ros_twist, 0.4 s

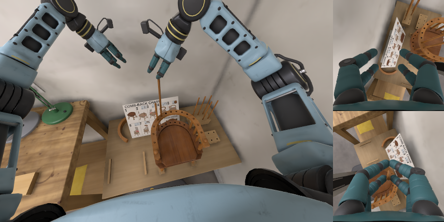R 486 -17 648, 14 46 -88, 95 -31 0, 0, tips 19 -5 131, 19 8 131, -19 11 131, -19 -11 131. L 646 141 616, 17 -45 -88, -93 -37 0, 42, tips 18 29 131, 19 -29 131, -19 -29 131, -19 29 131. Base. Head -8 54. Camera 127 -10 897, 57 -8 -81, -14 -99 0

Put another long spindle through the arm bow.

right_twist: {linear: {x: -0.003, y: -0.003, z: -0.141}, angular: {x: 0.00, y: 0.00, z: 0.00}}
right_gripper: {position: 0.000}
right_thumb: {thumb_x: 0.000, thumb_y: -0.003, thumb_z: 0.000}
right_index: {index_x: 0.000, index_y: 0.000, index_z: 0.000}
right_middle: {middle_x: 0.000, middle_y: 0.000, middle_z: 0.000}
right_ring: {ring_x: 0.000, ring_y: 0.000, ring_z: 0.000}
left_twist: {linear: {x: 0.000, y: 0.000, z: 0.000}, angular: {x: 0.00, y: 0.00, z: 0.00}}
left_gripper: {position: 0.042}
left_thumb: {thumb_x: 0.000, thumb_y: 0.000, thumb_z: 0.000}
left_index: {index_x: 0.000, index_y: 0.000, index_z: 0.000}
left_middle: {middle_x: 0.000, middle_y: 0.000, middle_z: 0.000}
left_ring: {ring_x: 0.000, ring_y: 0.000, ring_z: 0.000}
cmd_vel: {linear: {x: 0.000, y: 0.000}, angular: {z: 0.000}}
head: {pan: 0.00, tilt: 0.00}
